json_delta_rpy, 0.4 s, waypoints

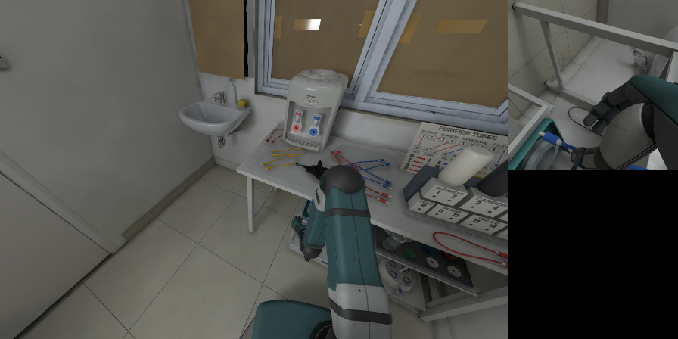R 545 26 590, 68 -51 -53, 53 84 -12, 30, tips 15 25 124, 21 69 126, 4 70 125. Base. Camera 22 190 1397, 73 15 -66, 20 -98 0

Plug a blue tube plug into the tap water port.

{"arm": {"position": {"x": 51.9, "y": -17.1, "z": -61.2}, "rotation": {"roll": 2.2, "pitch": -19.5, "yaw": -3.0}, "thumb": {"thumb_x": 0.0, "thumb_y": -0.2, "thumb_z": 0.3}, "index": {"index_x": 0.0, "index_y": -0.2, "index_z": 0.1}, "middle": {"middle_x": 0.0, "middle_y": -0.1, "middle_z": 0.0}}}
